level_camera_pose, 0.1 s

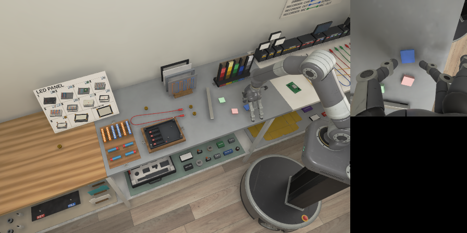R 482 1292 926, 1 100 -1, 30 -1 -95, 56, tips 0 -40 176, 30 125 157, 0 38 178, -30 125 156. Base. Camera 1334, 0 84 54, 100 0 0
R620823482501600499530499405056t500500500i500500500m500500500r500500500 B500500500

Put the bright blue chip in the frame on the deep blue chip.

R621827482500600499529499404045t500504500m500495500
